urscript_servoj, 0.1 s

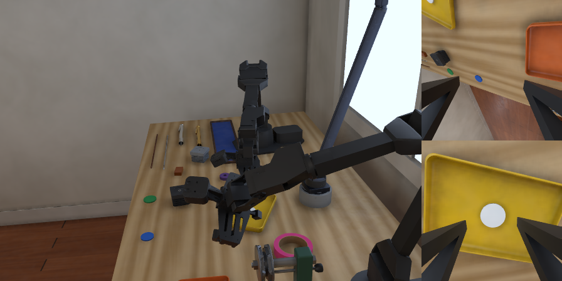R joints 72 33 71 1 74 87, 214 15 66, -1 2 -100, 26 96 2, 52. L joints 12 -18 126 39 53 -21, 356 302 178, 26 -57 -78, 33 81 -48, 66. Camera 456 1008 689, -12 -91 -40, -99 16 -6
servoj([1.2575, 0.5805, 1.2469, 0.0164, 1.2946, 1.5182]) # right
rq_move(54) # right
servoj([0.2121, -0.3164, 2.2070, 0.6754, 0.9261, -0.3732]) # left
rq_move(0) # left

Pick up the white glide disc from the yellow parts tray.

servoj([1.2528, 0.6100, 1.2487, 0.0129, 1.2669, 1.5113]) # right
